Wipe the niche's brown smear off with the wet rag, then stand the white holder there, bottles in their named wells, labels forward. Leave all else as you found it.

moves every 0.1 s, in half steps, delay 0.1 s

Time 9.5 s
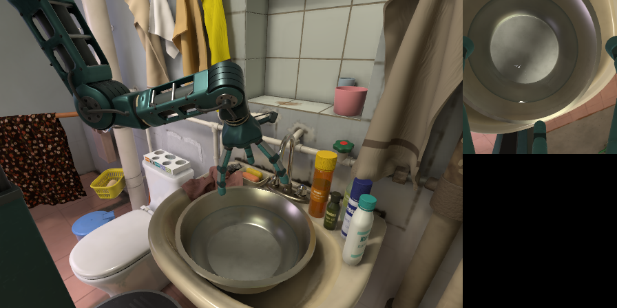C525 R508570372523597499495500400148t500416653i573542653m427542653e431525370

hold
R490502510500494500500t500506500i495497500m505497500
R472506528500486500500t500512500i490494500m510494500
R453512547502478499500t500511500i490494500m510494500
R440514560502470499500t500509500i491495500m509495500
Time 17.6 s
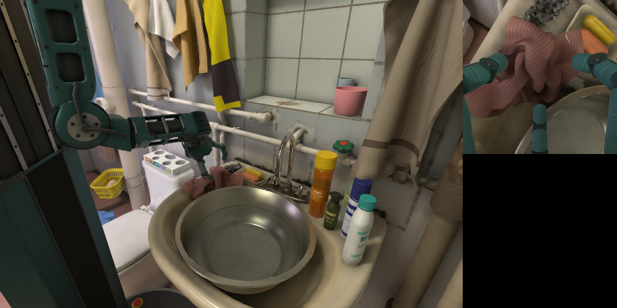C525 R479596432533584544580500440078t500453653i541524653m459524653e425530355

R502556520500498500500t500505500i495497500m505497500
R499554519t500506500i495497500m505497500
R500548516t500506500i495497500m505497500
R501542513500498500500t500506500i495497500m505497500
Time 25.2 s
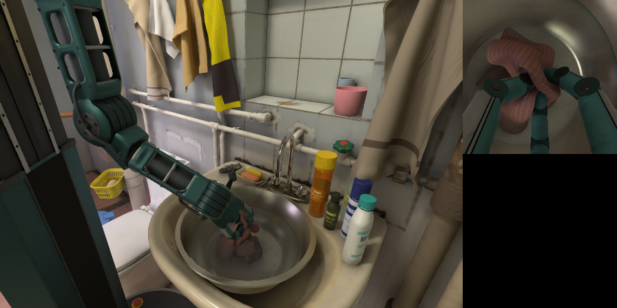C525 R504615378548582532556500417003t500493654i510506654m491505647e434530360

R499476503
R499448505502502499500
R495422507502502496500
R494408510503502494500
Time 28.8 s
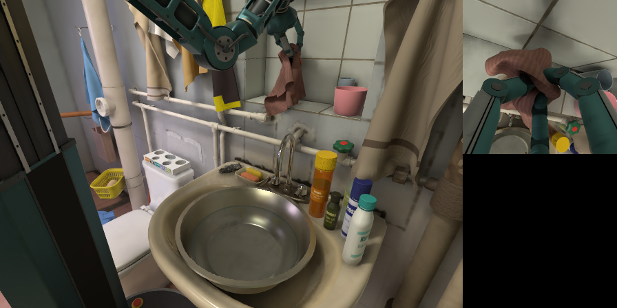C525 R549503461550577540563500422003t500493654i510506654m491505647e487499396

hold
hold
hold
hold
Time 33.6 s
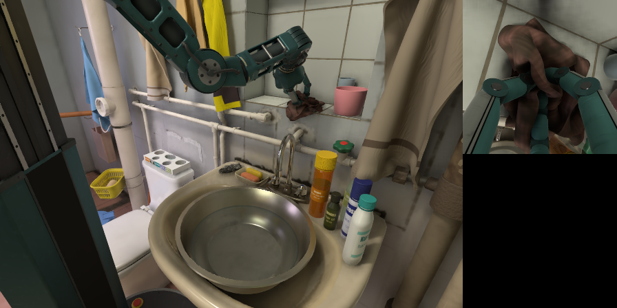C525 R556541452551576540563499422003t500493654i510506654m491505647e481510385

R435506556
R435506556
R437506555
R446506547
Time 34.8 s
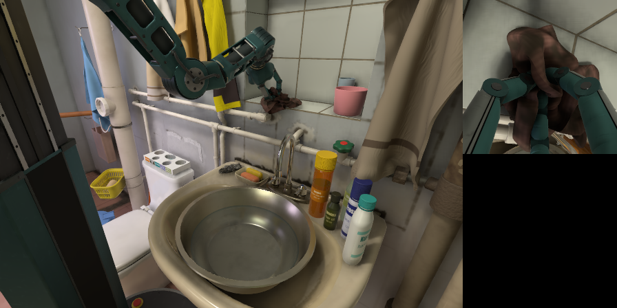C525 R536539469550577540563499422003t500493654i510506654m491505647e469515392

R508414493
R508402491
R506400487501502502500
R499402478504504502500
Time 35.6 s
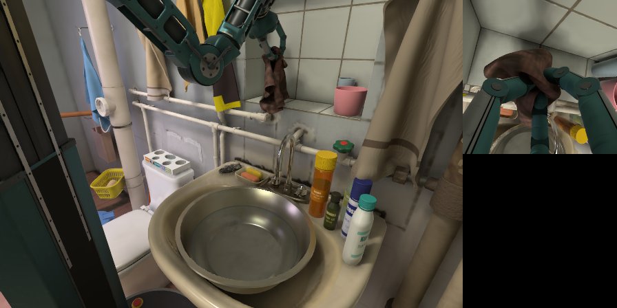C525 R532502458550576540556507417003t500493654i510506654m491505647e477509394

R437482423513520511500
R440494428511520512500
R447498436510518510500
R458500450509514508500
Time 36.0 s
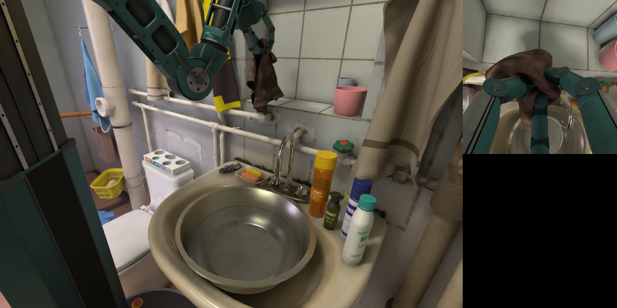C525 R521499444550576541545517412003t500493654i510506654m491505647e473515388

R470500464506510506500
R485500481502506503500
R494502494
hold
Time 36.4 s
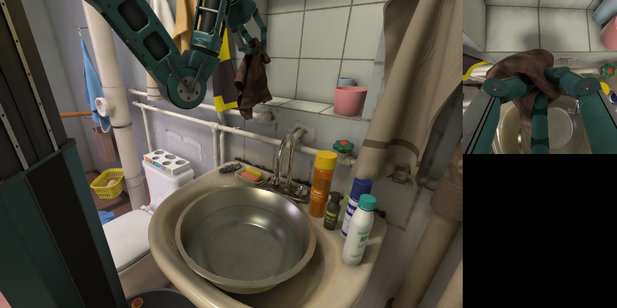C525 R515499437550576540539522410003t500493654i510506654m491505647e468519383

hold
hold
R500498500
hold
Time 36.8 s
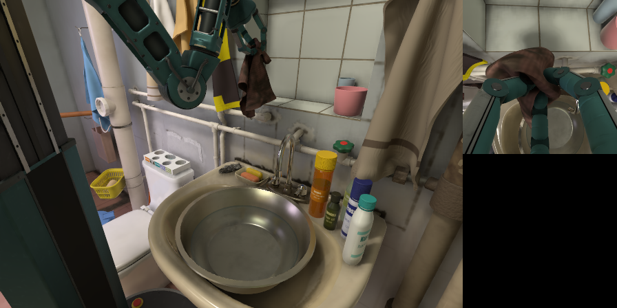C525 R515499438550577540539522410003t500493654i510506654m491505647e469518383

hold
hold
hold
hold
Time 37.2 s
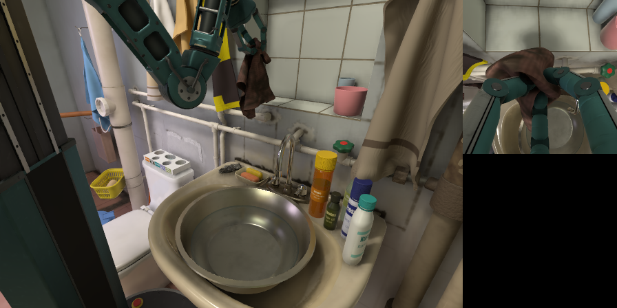C525 R515499438550577540539522410003t500493654i510506654m491505647e469518384

hold
hold
hold
hold
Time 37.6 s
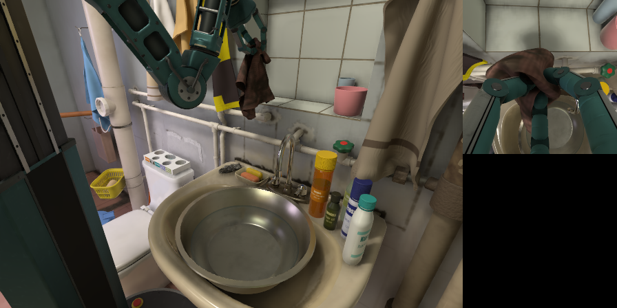C525 R515499438550577540539522410003t500493654i510506654m491505647e469518384

hold
hold
hold
hold
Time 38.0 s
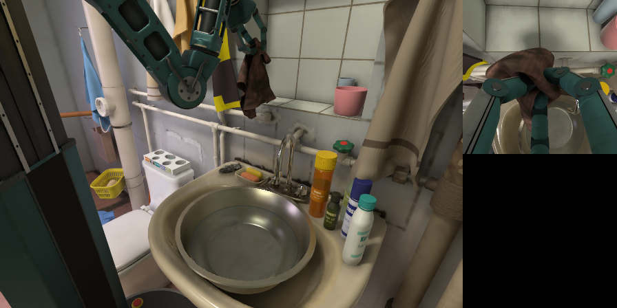C525 R516499438550577540539522410003t500493654i510506654m491505647e469518384

hold
hold
R485518497498494501500
R467540496494486501500
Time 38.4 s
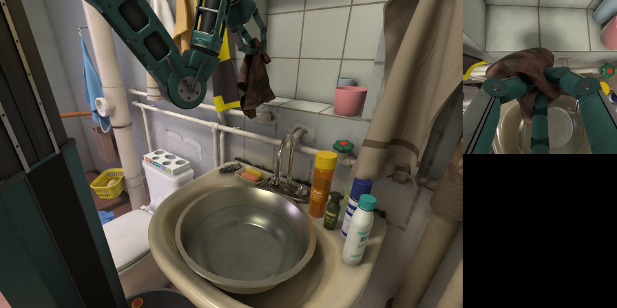C525 R514501438549577541540521411003t500493654i510506654m491505647e468519383

R450560494491478501500
R440572493489474502500
R435580491490472503500
R435584491490472503500
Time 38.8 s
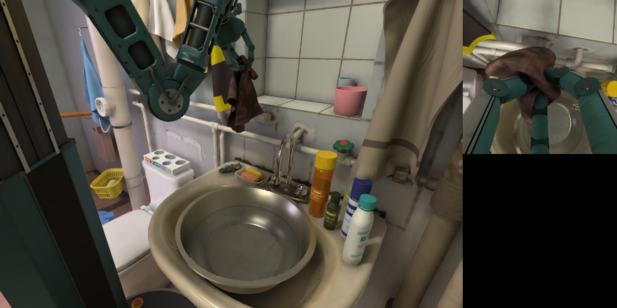C525 R504513436543580543553516417003t500493654i510506654m491505647e459524378

R437586495489472502500
R440590495488472500500
R445592497488474500500
R451596498490478499500
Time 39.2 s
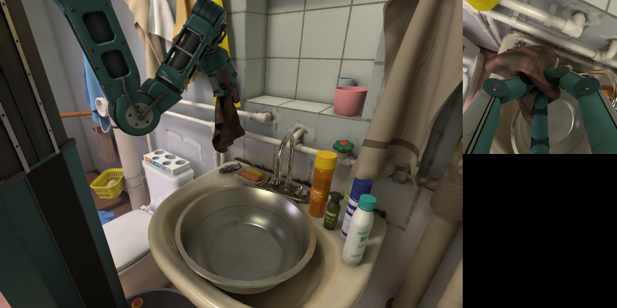C525 R491532435533583544569510428003t500493654i510506654m491505647e445529370

R458598503492482498500
R465602504494484497500
R476604507496486493500
R484604509498490492500
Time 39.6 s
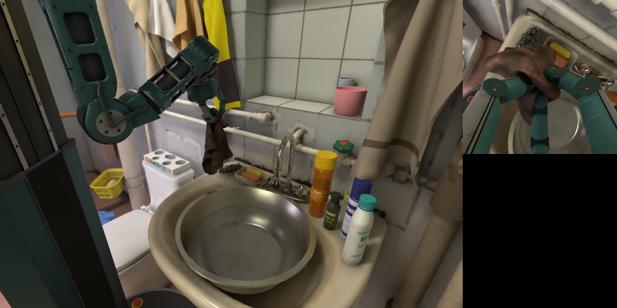C525 R482553436530585543578505437003t500493654i510506654m491505647e433530362

R491604508499494494500
R492600507500496496500
R496596505500498496500
R497594502
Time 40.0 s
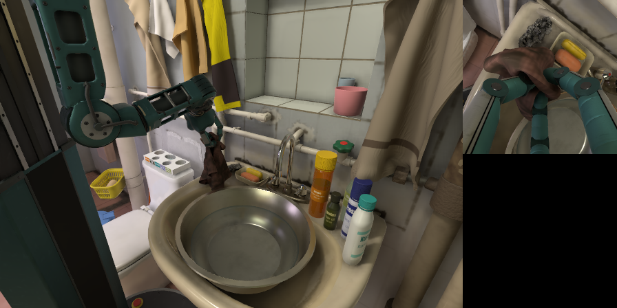C525 R480578438532584544580500441003t500493654i510506654m491505647e428530357

R500590500
R500588500
R500586500
R500584500
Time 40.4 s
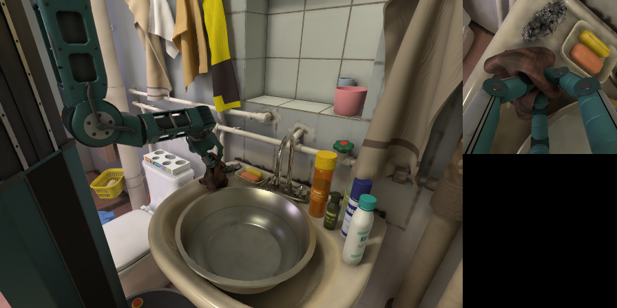C525 R480597438532584544580500441003t500493654i510506654m491505647e429530359

R500568500
R499552498
R500528500
hold
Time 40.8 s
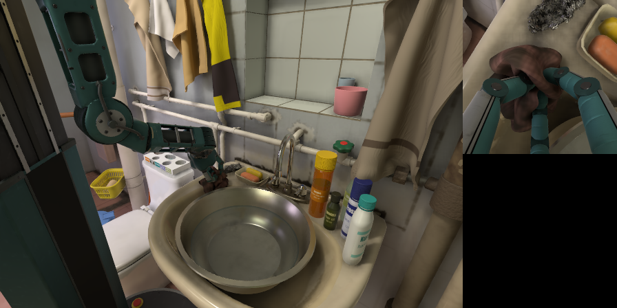C525 R480608438532584544581500441003t500493654i510506654m491505647e432530361

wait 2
Ri465480471
Rt500519487i474485479m512493492
Rt500498495i494497492m498501500
Rt500484499i512507498m486508505
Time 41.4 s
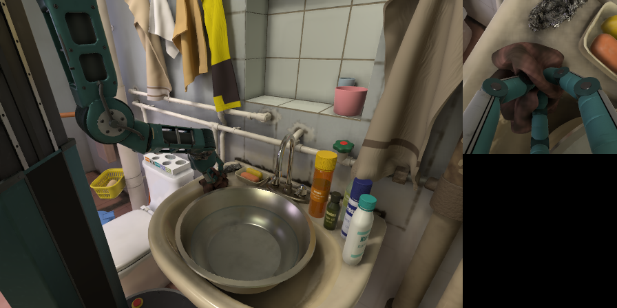C525 R480608438532584544580500441003t500492653i510506654m491505647e433530362

Rt500480500i515509499m483510506
Rt500480501i517510501m483510506
Rt500491500i508505501m488507503
Rt500498500i502501501
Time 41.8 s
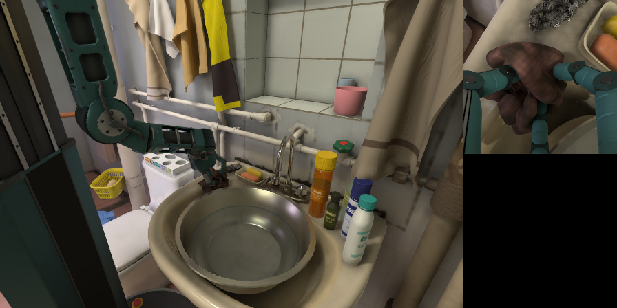C525 R480608438532584544581500441041t500471652i525514652m475514653e433530362

Rm498501500
Rt500505499i493496498m509495497
Rt500510497i487493495m517490494
Rt500511496i486492493m518490493
Rt500506498i493496497m509495497
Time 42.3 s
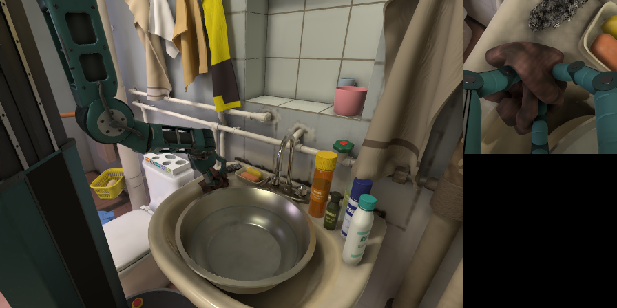C525 R480608438532584544581500441031t500476651i520511651m479512651e433530362

Rt500501501i500500501m501499501
R499494498t500498502i503502503m497502503
R497472495t500491502i509505503m491505503
R493448492t500480502i519511503m480511503
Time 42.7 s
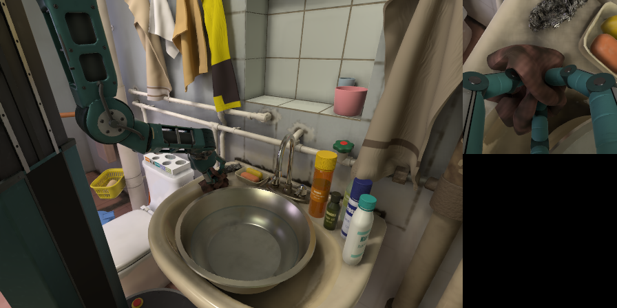C525 R480608438532584544581500441018t500481650i514508649m486508649e432530362

R488424491t500475502i524514503m475514503
R481408495t500481501i519511501m480511501
R468404509498500504500
R453412527496500505500
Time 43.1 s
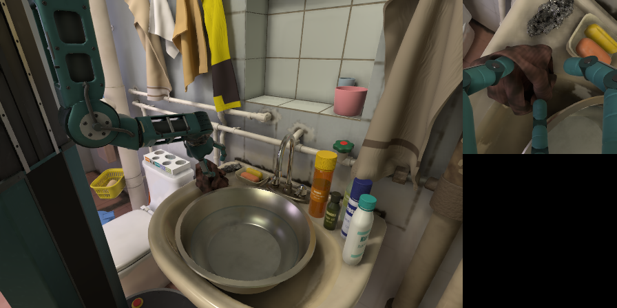C525 R477590436532584544580500441072t500455653i538522653m462522653e426530355

R440424544495500507500i502501500
R434432554495500507500
R433436559496500509500
R430438559494500510500
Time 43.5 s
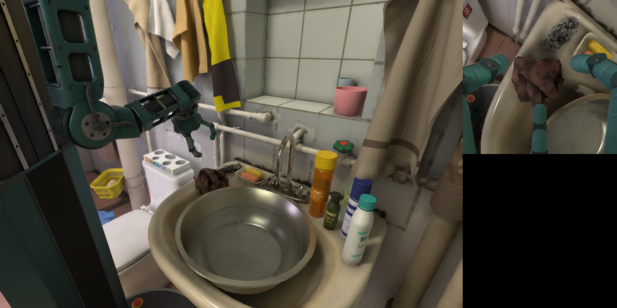C525 R466576444529587541580501441078t500453653i541523652m459524652e428530355

R430438559494502510500
R430438559494502510500
R430440559494500510500
R430440559494500510500
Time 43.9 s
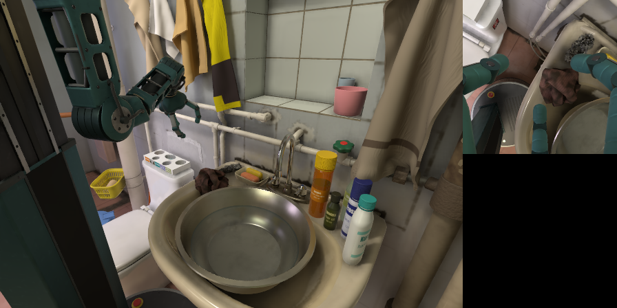C525 R451563457523590537580504440078t500453653i541523652m459524652e433530364

R428442560496502509500
R428444560495502507500
R425448559493500508500
R426448561494500510500
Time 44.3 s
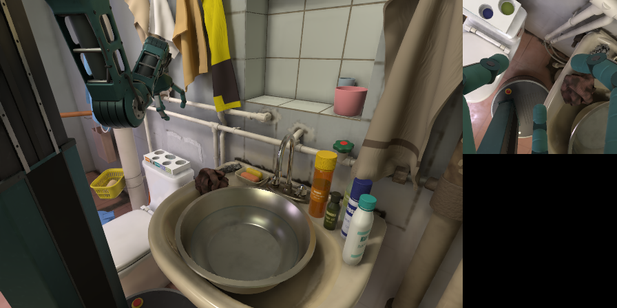C525 R436551469518593533579506439078t500453653i541523652m459524652e433528380

R425450562494500510500
R426452563494500510500
R424452564494502510500
R423454563494502510500
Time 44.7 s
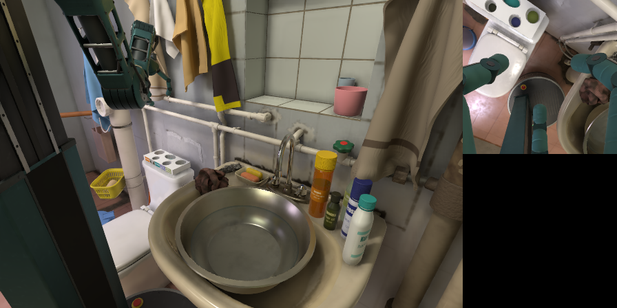C525 R420540482512595528578509438078t500453653i541523652m459524652e430522399

R421456564494500510500
R423456563494500510500
R428458560496502509500
R435462556496502509500
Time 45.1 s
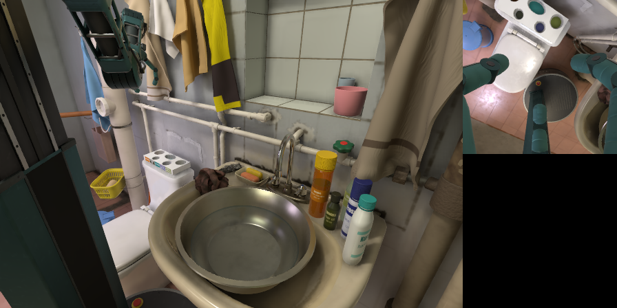C525 R403531495505597523577511437078t500453653i541523652m459524652e423511415

R450472542497500506500
R466478529499500505500
R482488513
R495496503
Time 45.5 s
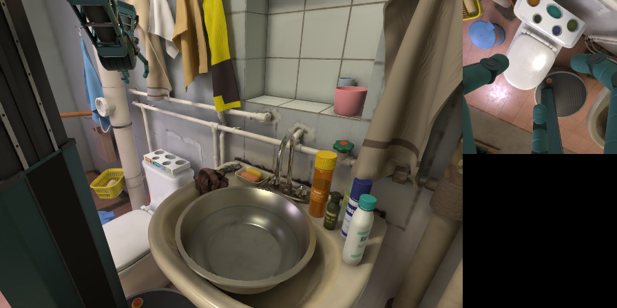C525 R392525505501598520576512436078t500453653i541523652m459524652e417500424

hold
hold
hold
hold
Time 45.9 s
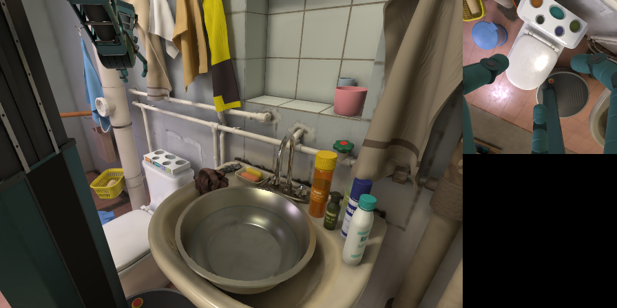C525 R391524505500598521575513436078t500453653i541523652m459524652e417500425

R500502500
R500506500e500506500
R500512500e500514500
R500520500e500520500
R500526500e500526500
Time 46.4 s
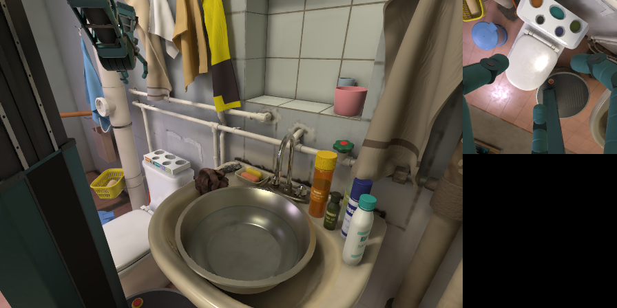C525 R391526505500598521575513436078t500453653i541523652m459524652e417501425

R500532500e500534500
R500538500e500540500
R500544500e500544500
R500550500e501546497
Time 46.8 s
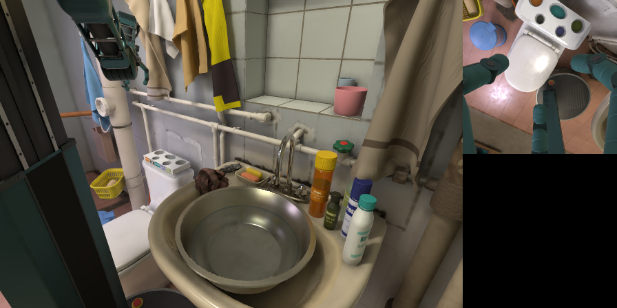C525 R391534506500598521575513436078t500453653i541523652m459524652e417508425

R502554499e501546497
R502546499e501544497
R500540500e500542500
R500542500e500542500
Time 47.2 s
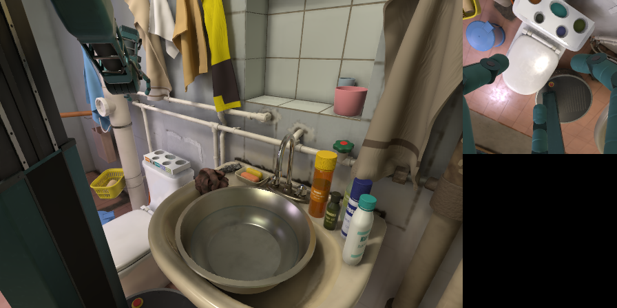C525 R391544506500598521575513436078t500453653i541523652m459524652e417518424

R499540498e500542500
R499540498e500542500
R500540500e500542500
R500544500e500542500
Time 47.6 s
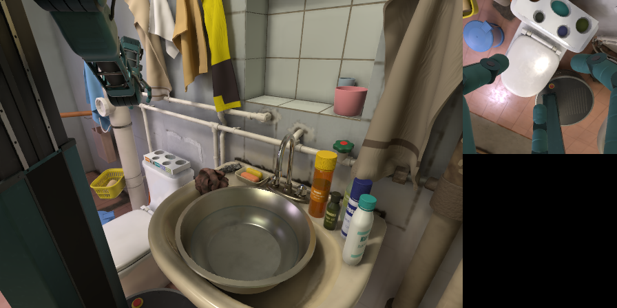C525 R391553505500598521575513436078t500453653i541523652m459524652e417527424

R500542500e500542500
R500540500e500542500
R500542500e500542500
R500542500e500542500
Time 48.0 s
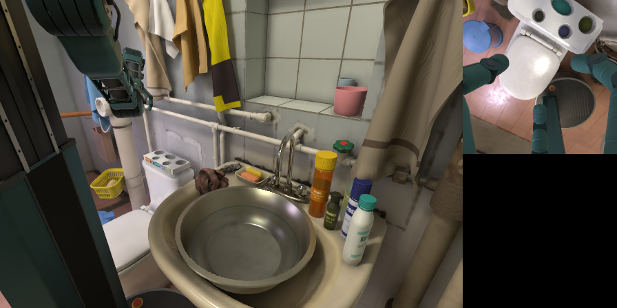C525 R391562506500598521575513436078t500453653i541523652m459524652e417536424

R502542499e500542500
R502540499e500542500
R500540500e500542500
R500544500e500542500
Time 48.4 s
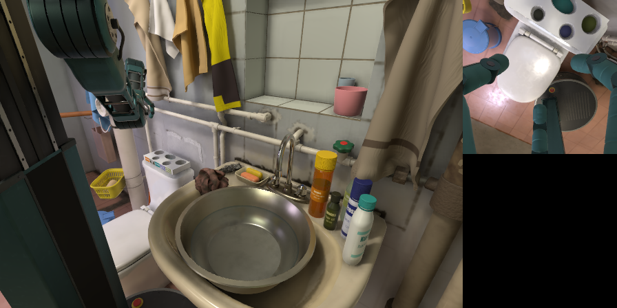C525 R391571505500598521575513436078t500453653i541523652m459524652e417545424

R500542500e500542500
R499542498e500542500
R500540500e500542500
R500542500e500542500
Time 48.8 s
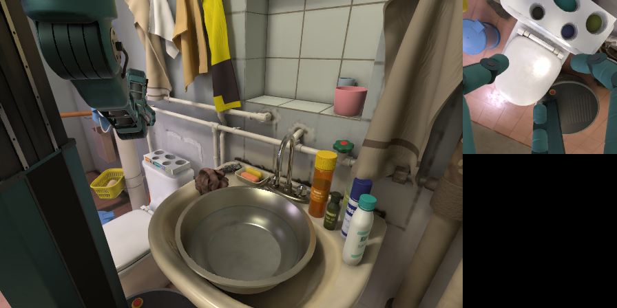C525 R391580505500598521575513436078t500453653i541523652m459524652e417554424

R500542500e500542500
R500540500e500542500
R500542500e500542500
R500540500e500542500
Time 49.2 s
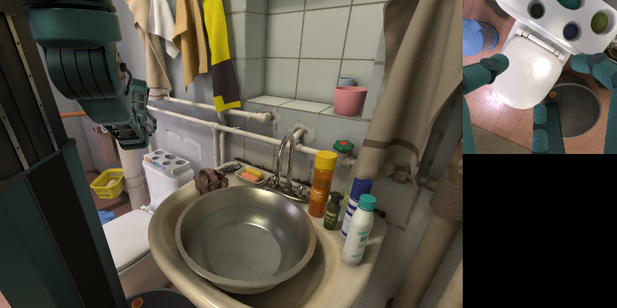C525 R391590506500598521575513436078t500453653i541523652m459524652e417565424

R500542500e500542500
R500542500e500544500
R500542500e500544500
R501544497e500544500
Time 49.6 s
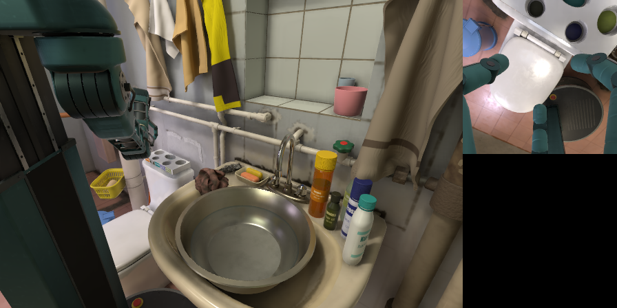C525 R391598506500598521575513436078t500453653i541523652m459524652e417571424

R500542500e500542500
R500544500e500544500
R500542500e500544500
R500544500e500544500
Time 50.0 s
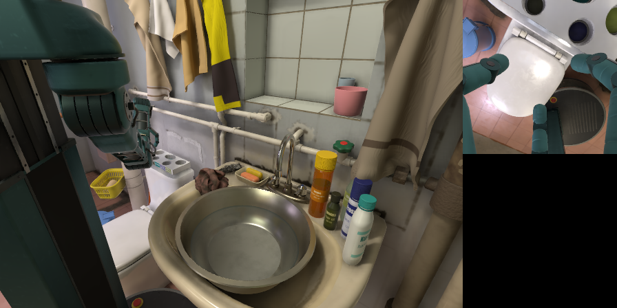C525 R391608506500598521575513436078t500453653i541523652m459524652e417583424

R500544500e500544500
R500544500e500544500
R500540500e500544500
R500538500e501542502
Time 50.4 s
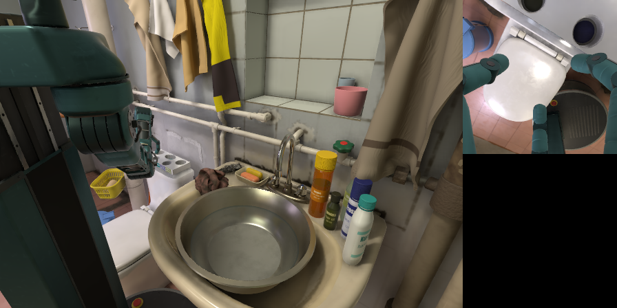C525 R391618506500598521575513436078t500453653i541523652m459524652e417592424

R500532500e499540503
R500524500e499530503
R502518499e500520500
R499510498e500510500
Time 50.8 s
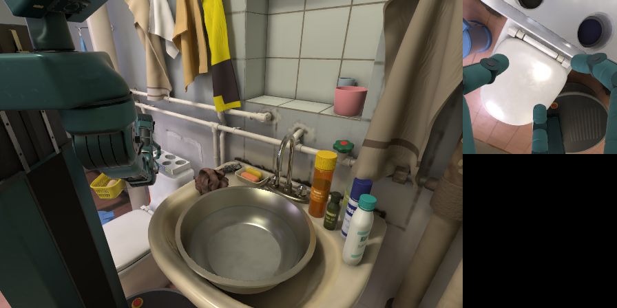C525 R391623506500598521575513436078t500453653i541523652m459524652e417599425

R499506498
hold
hold
R505502518
R511502535
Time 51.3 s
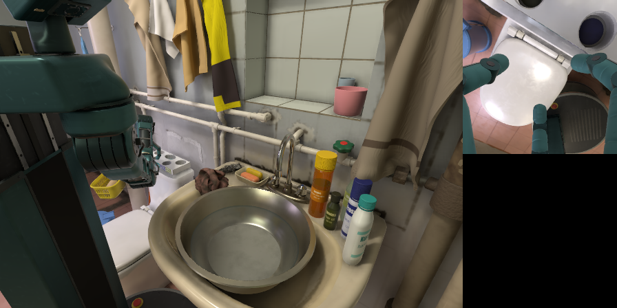C525 R391624505500598521575513436078t500453653i541523652m459524652e417599425

R515500554
R516500564
R517498566
R516500560
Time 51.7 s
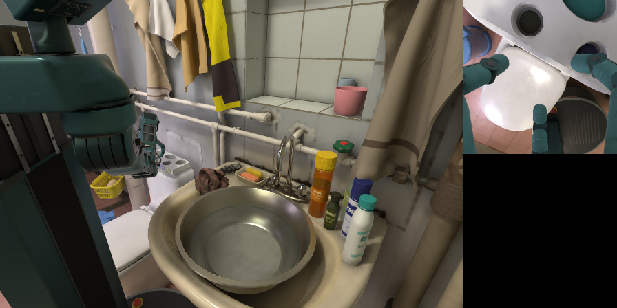C525 R394624516501598520575513436078t500453653i541523652m459524652e418591431

R512500549
R509500536
R506500519
hold
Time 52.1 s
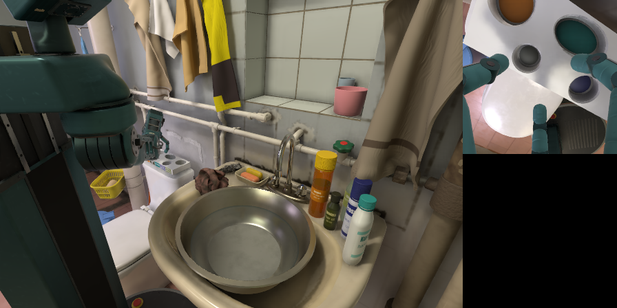C525 R396624526501598520575513436078t500453653i541523652m459524652e419578438

hold
R499500498
Rt500512500i509505500m499500500
Rt500514501
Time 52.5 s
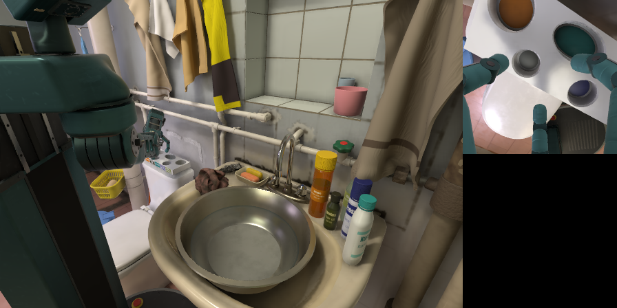C525 R397624527500598521575513436078t500453653i541523652m459524652e420577439

Rt500514501
Rt500514500
Rt500514499
hold
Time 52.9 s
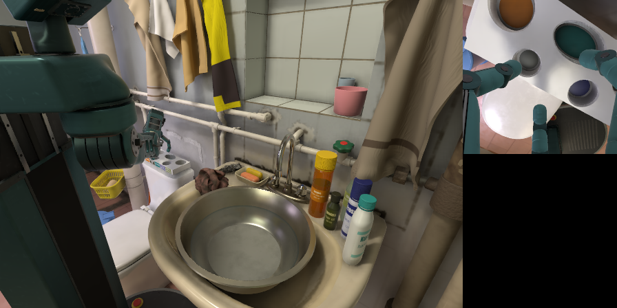C525 R397624527500598521575513436073t500470654i549528652m459524652e420578439

hold
hold
hold
hold
R500522500
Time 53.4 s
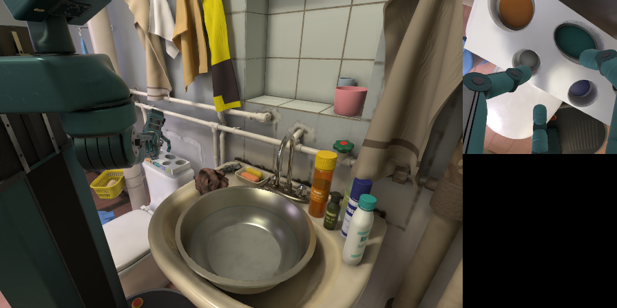C525 R397624527500598521575513436067t500480652i549528652m459524652e420578439

R500544500
R500552500
R500544500
R500536500
